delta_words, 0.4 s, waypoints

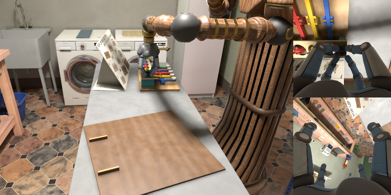R -201 -3 1273, -55 82 -17, 26 -3 -97, 195, tips 0 -110 179, 109 0 179, 0 109 179, -109 0 179. L 21 496 1268, 0 100 0, 76 0 -65, 35, tips 0 28 178, 27 0 178, 0 -26 178, -27 0 178. Base. Camera 611, 1 46 89, 100 -3 0

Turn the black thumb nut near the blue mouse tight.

Rm500500500r500500500 L left 1 up 12 close 6t500497500i496500500m500502501r503500500 B500500500
